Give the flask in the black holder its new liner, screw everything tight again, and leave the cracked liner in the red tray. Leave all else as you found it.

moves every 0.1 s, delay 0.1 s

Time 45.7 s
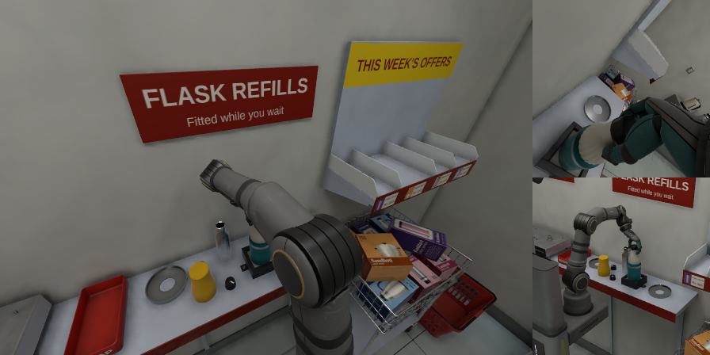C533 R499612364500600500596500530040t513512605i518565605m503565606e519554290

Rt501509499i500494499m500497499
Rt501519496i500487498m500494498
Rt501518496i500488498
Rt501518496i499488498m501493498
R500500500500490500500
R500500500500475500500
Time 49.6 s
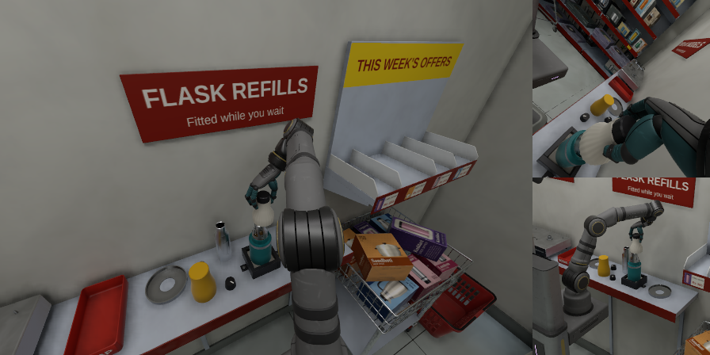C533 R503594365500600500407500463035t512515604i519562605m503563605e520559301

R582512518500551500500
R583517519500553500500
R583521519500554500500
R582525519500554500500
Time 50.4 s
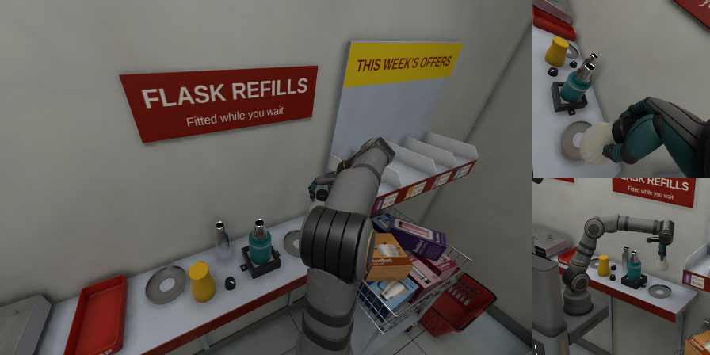C533 R550604376499600500422500563035t513515604i517563605m503562605e528557298

R538572509500552499500e493499499
R522579505500547499500e490500502
R510579502500540499500e489503507
R503569500500527499500
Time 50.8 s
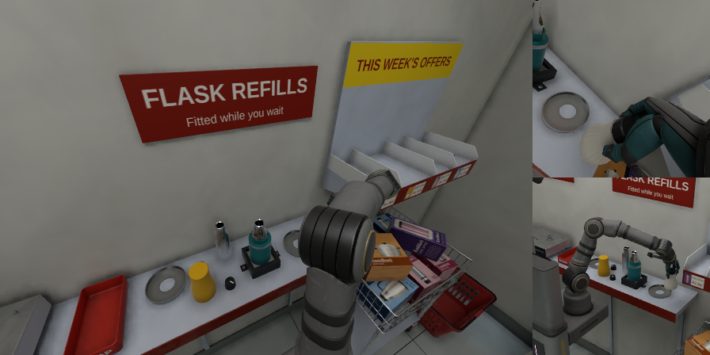C533 R564624380499600500466500594035t513515604i517563605m503562605e528557298

R501556499
R500539499t501525493i500484496m501491498
R499526499500502499500
R499514500
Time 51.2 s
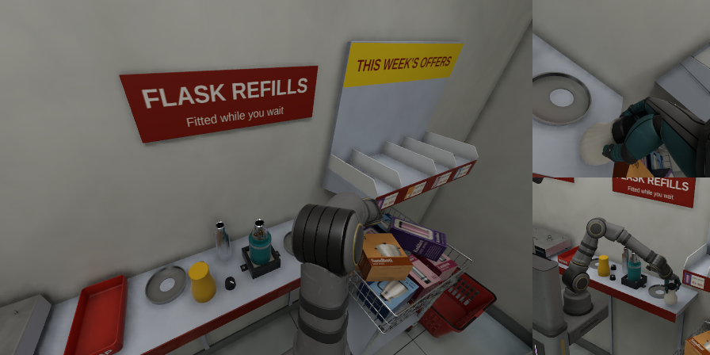C533 R565642380499600500488500599035t513515604i517563605m503562605e526559302

hold
hold
hold
hold
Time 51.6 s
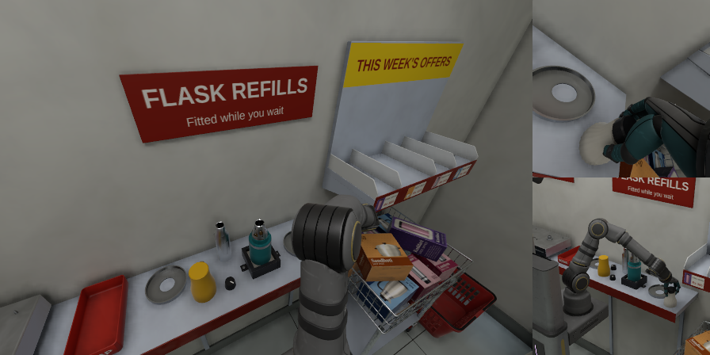C533 R565646380500600500489500599035t512515604i518563605m503563605e526559303

Rt501513498i499492499m500495499
Rt501500500i500499500m500499500
Rt500499500i500501500m500501500
Rt500499500i500502500m500502500
Rt500499500i500502500m500503500
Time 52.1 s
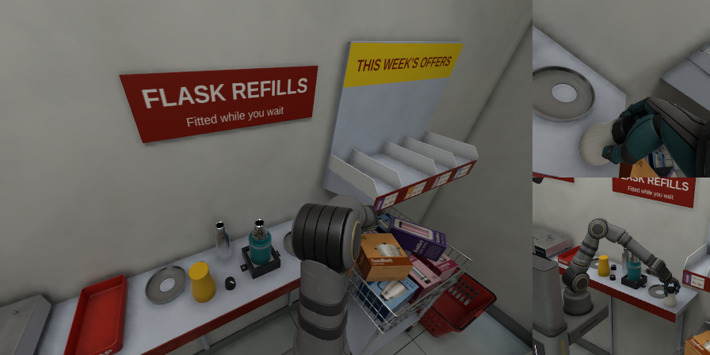C533 R565646380500600500489500599039t513512604i518564605m503564606e526559303

Rt500498500i500503500m500503500
Rt500492500i500508500m500508500
Ri500508500m500508500
hold
Rt500498500
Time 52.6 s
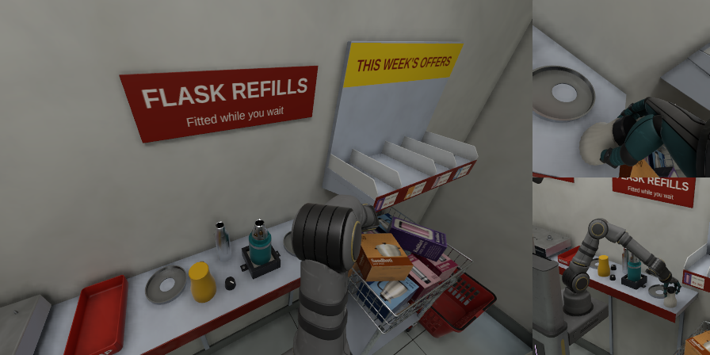C533 R565646380500600500489500599052t512507605i518571606m503571606e526559303

hold
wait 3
R500493500
R500480500
R500462501
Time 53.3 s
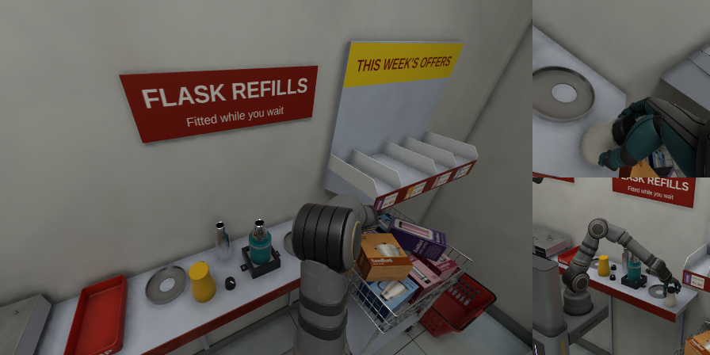C533 R565645380500600500489500599056t512505605i518574605m503574606e526559303

R500443501500499500500
R496430500500497500500
R490422498500495500500
R477425494499492500500
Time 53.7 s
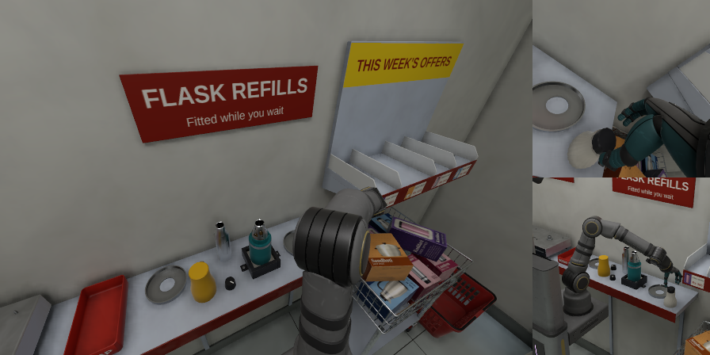C533 R564629380500600500487500599056t512505605i518574605m503574606e526556297

R460435490499491500500
R444449486499490500500
R431463484500490500500
R424474482500490500500
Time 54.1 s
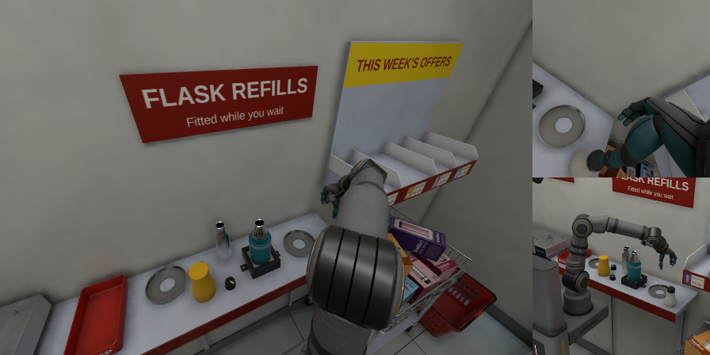C533 R552609377500600500478500598056t512505605i518574605m503574606e528552284

R420483482500490500500
R418488481500489500500
R417491481500489500500
R417494481500489501500
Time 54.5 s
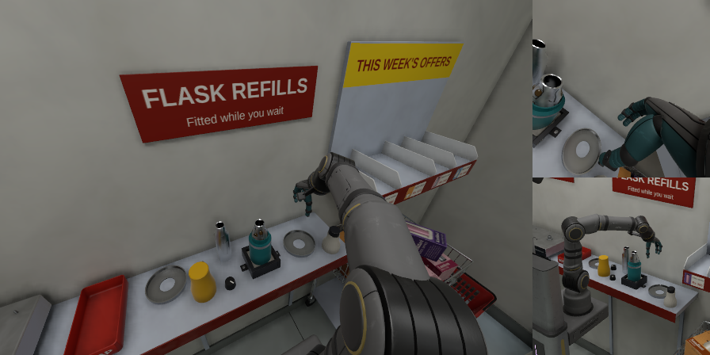C533 R528604372501600500468500595056t512505605i518574605m503574606e534552271

R417498481500490501500
R427509483499491501500
R446526488499493500500
R468538492
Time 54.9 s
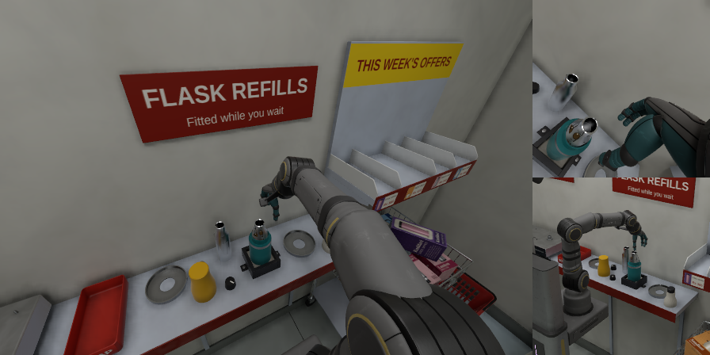C533 R505604366500600500458500591056t512505605i518574605m503574606e535552267

R485541497
R494533499
R498521500
hold
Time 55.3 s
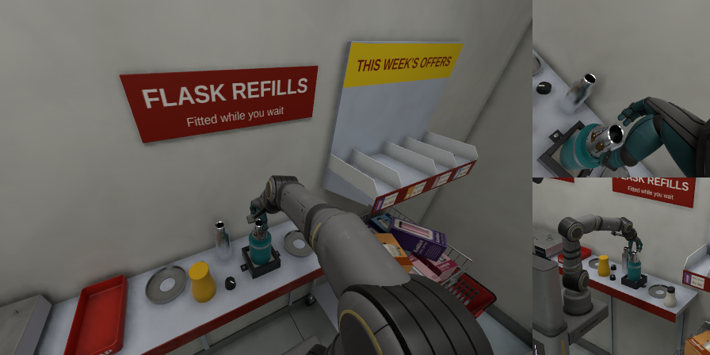C533 R499615364501600500456501590056t512505605i518574605m503574606e533552268

hold
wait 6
R500499502
hold
hold
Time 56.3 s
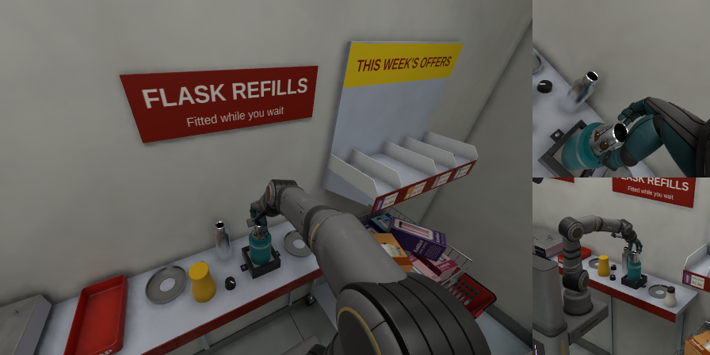C533 R499617364500600500456500590056t512505605i518574605m503574606e533552269

R501500501
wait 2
Rt500505500i500496500m500495500
hold
Rt500505500i500496500m500495500
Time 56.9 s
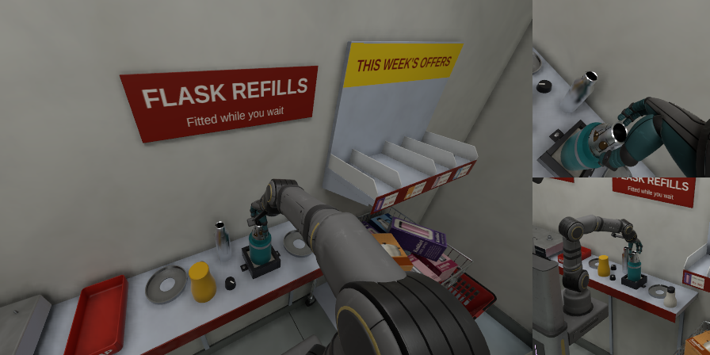C533 R499617364500600500456500590055t512505605i518573605m503573606e533552269

Rt500504500i500495500m500495500
Rt500504500i500495500m500494500
Rt500504500i500495500m500494500
Rt500504500i500495500m500494500
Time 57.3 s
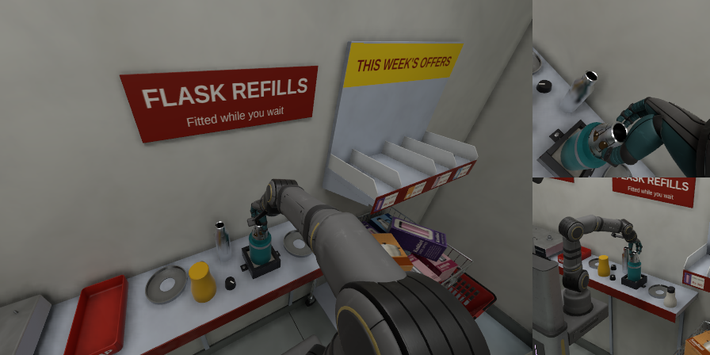C533 R499617364500600500456500590043t513511605i518567606m503566606e533552269

Rt500504500i500495500m500494500
Rt500504500i500495500m500494500
Rt500504500i500494500m500494500
Rt500504500i500494500m500494500
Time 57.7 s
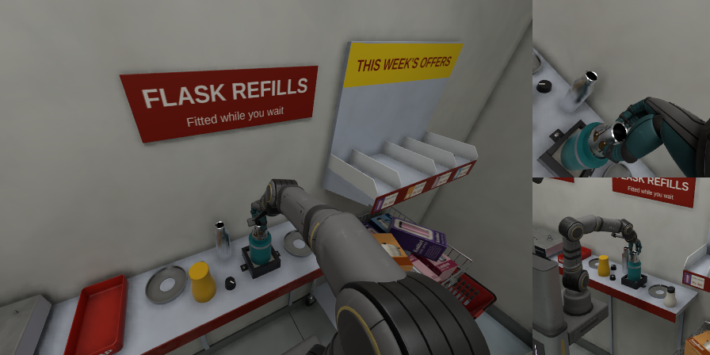C533 R499617364500600500456500590032t513515605i518561606m503559606e533552269

Rt500505500i500494500m500498499
Rt500505499i500497499m500498499
Rt501514497i499492498m501495498
Rt502523493i499486495m501492497
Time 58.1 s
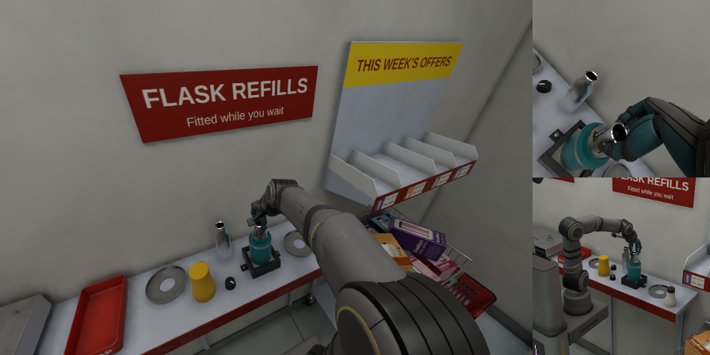C533 R499617364500600500456500590027t513517605i518558606m503556606e533552269

Rt502518495i499489496m501493497
R500495500t501516496
R500486500i500489497
R500470501t501517496m500494498
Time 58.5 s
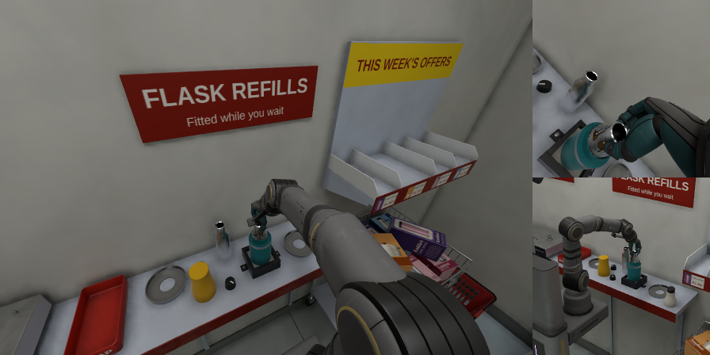C533 R499616364500600500456501590025t513519604i518557605m504555605e533552269

R500452501
R500436501t501519495i499487497
R500425501t502521493i499486495m500493497
R498420500t502523493i499484495m500492497
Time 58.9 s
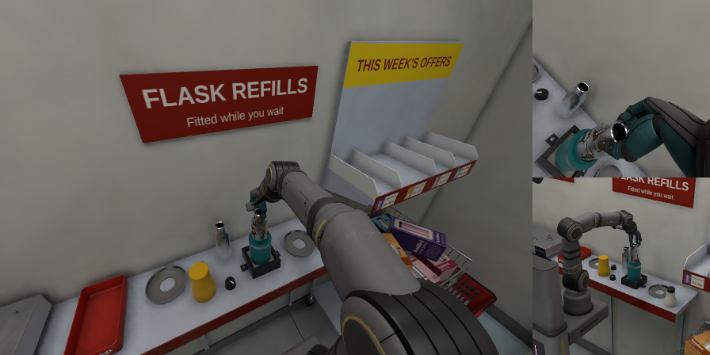C533 R499602365500600500456500590024t513519604i518557605m503555605e534552267

R495419498t502525492i499483494m501490497
R483430493
R463451484
R444474476
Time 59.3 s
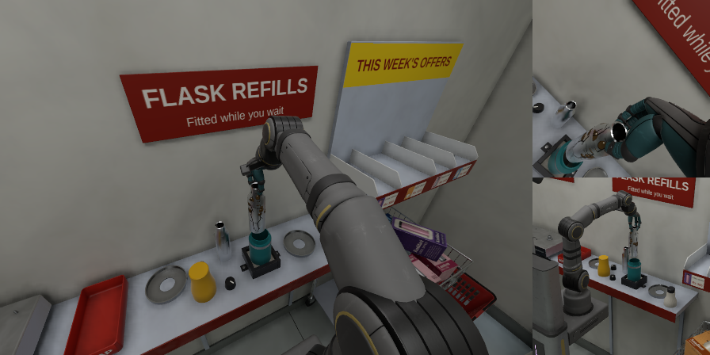C533 R496579363500600500456500590024t513519604i519557605m504554606e532552269

R432492470
R426503468500498501500
R425508467500494501500
R425510467500491501500
